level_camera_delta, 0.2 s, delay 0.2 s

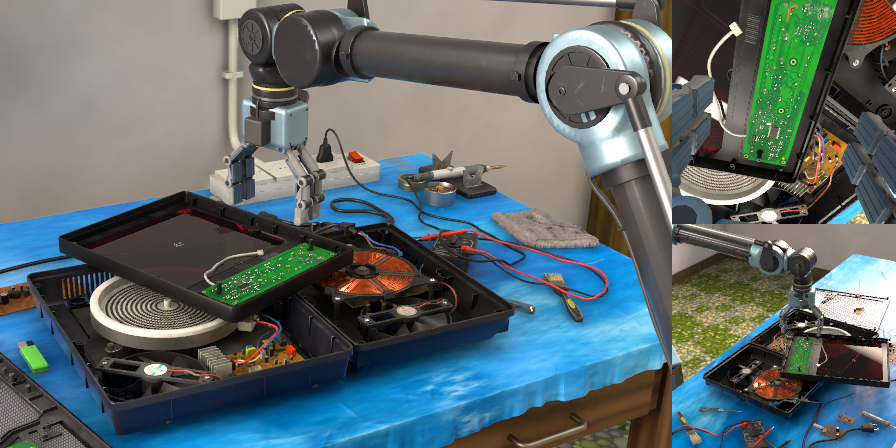R -67 594 1502, 1 100 0, 80 -1 -60, 110. Camera 772, 1 38 92, 100 -4 0

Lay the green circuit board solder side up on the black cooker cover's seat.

done
